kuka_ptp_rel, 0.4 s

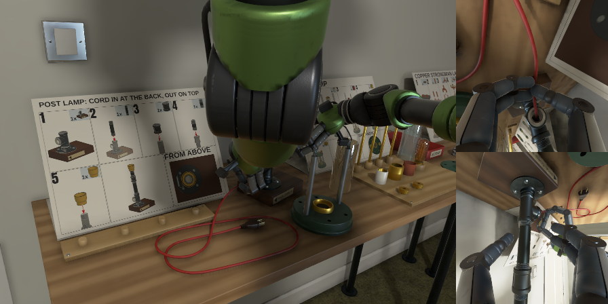R joints 20 -6 88 63 -37 166, 552 -215 158, 42 69 -59, -89 44 -12, 60, tips 0 -39 145, 12 38 146, -12 38 147. L joints -39 13 56 -75 -32 -70, 567 -94 57, 40 -27 -87, 91 20 36, 0, tips 0 7 130, 12 -5 132, -12 -5 131. Torso joints 817. Base. Camera -97 335 451, 81 -46 -36, -48 -88 5

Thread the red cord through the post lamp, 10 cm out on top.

R: GRIP(60.1)
L: PTP_REL {A1 -1.20, A2 2.32, A3 -2.11, A4 -0.85, A5 -0.43, A6 2.64}
L: GRIP(0.6)
